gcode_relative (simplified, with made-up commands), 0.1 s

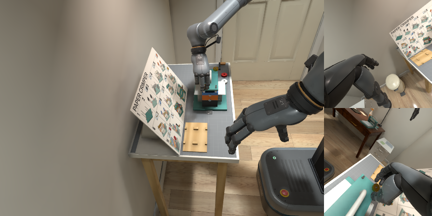R 587 -43 947, 0 -4 -100, -6 100 -4, 30, tips 17 23 123, 26 70 124, 6 70 125, -13 40 66. L 478 426 1159, 0 0 -100, -100 -1 0, 96, tips 17 13 122, 29 -106 123, 6 -107 125, -18 -107 121. Base. Camera 604 778 1609, 17 -70 -69, -99 -10 -14

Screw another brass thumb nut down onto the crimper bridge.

T1 G91 G1 X0.1 Y0.0 Z-0.6 A0.6 B0.2 C4.7 S29.6
